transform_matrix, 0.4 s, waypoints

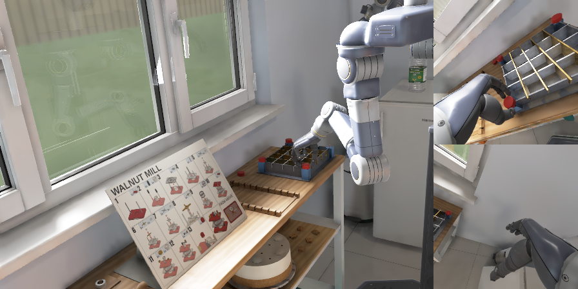R 459 -374 422, 0 0 -100, 100 0 0, 96, tips 15 -12 123, 21 106 124, 4 106 125, -13 107 122, -28 104 102. L 376 99 69, -1 -1 -100, -93 -37 1, 30, tips 17 -24 125, 24 -69 126, 6 -70 126, -10 -43 56, -22 -42 51. Base. Camera -590 1290 706, 74 -59 -33, -65 -75 -10
right matrix: 0.000 1.000 -0.002 0.459 1.000 0.000 0.003 -0.374 0.003 -0.002 -1.000 0.422; gripper: 0.096; thumb: 0.015 -0.012 0.123; index: 0.021 0.106 0.124; middle: 0.004 0.106 0.125; ring: -0.013 0.107 0.122; little: -0.028 0.104 0.102
left matrix: 0.372 -0.928 -0.005 0.376 -0.928 -0.372 -0.009 0.099 0.006 0.008 -1.000 0.069; gripper: 0.030; thumb: 0.017 -0.024 0.125; index: 0.024 -0.069 0.126; middle: 0.006 -0.070 0.126; ring: -0.010 -0.043 0.056; little: -0.022 -0.042 0.051
base: 0.000 0.000 0.000

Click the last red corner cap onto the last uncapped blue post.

right matrix: 0.000 1.000 -0.003 0.459 1.000 0.000 0.004 -0.374 0.004 -0.003 -1.000 0.422
left matrix: 0.372 -0.928 -0.006 0.377 -0.928 -0.372 -0.008 0.099 0.005 0.009 -1.000 0.068; gripper: 0.037; thumb: 0.015 -0.021 0.125; index: 0.024 -0.073 0.125; middle: 0.006 -0.072 0.126; ring: -0.010 -0.041 0.063; little: -0.021 -0.039 0.058
